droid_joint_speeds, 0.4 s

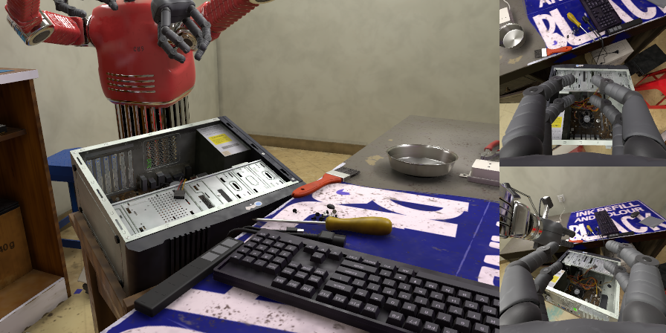R joints 104 -17 -52 45 95 -55 71, 612 331 1126, 11 92 -37, 97 -18 -15, 70, tips 18 -43 146, 18 43 147, -18 43 147, -18 -43 147. L joints -26 118 49 101 -105 95 -4, 560 525 1021, 29 54 -79, 85 -53 -5, 24, tips 18 20 147, 18 -19 146, -18 -19 146, -18 19 146. Torso joints 272. Camera 1417 1043 1104, -86 -39 -33, -41 91 -2

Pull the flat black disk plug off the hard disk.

[0.04, 0.03, -0.08, 0.03, 0.07, 0.04, 0.02, 0.44, 0.000, 0.000, 0.000, 0.000, 0.000, 0.000, 0.000, 0.000, 0.000, 0.000, 0.000, 0.000, 0.19, 0.06, -0.24, 0.01, 0.09, -0.11, 0.03, 0.81, 0.000, 0.000, 0.000, 0.000, 0.000, 0.000, 0.000, 0.000, 0.000, 0.000, 0.000, 0.000, -0.025]
